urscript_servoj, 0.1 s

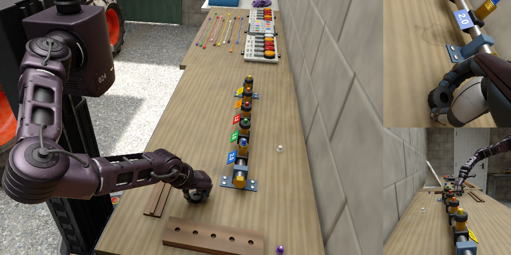R joints 68 66 -100 112 60 -30 14, 437 -191 859, 0 0 -100, 72 70 0, 28, tips 12 17 105, 20 57 105, 6 58 105, -8 33 50, -18 33 45. Torso joints 702. Base. Camera 532 -716 1495, -16 78 -60, 98 21 0
servoj([1.1841, 1.1518, -1.7381, 1.9612, 1.0451, -0.5275, 0.2358])
rq_move(165)
set_thumb([0.012, 0.017, 0.105])
set_index([0.020, 0.057, 0.105])
set_middle([0.006, 0.058, 0.105])
set_ring([-0.008, 0.033, 0.050])
set_little([-0.018, 0.033, 0.045])
set_torso([0.702])
set_base([0.000, 0.000, 0.0000])

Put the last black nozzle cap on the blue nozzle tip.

servoj([1.2658, 1.1293, -1.7235, 1.9791, 1.1610, -0.5982, 0.1640])
rq_move(213)
set_thumb([0.014, 0.025, 0.103])
set_index([0.019, 0.052, 0.104])
set_middle([0.006, 0.055, 0.104])
set_ring([-0.008, 0.033, 0.049])
set_little([-0.018, 0.034, 0.044])
set_base([0.000, 0.000, 0.0002])
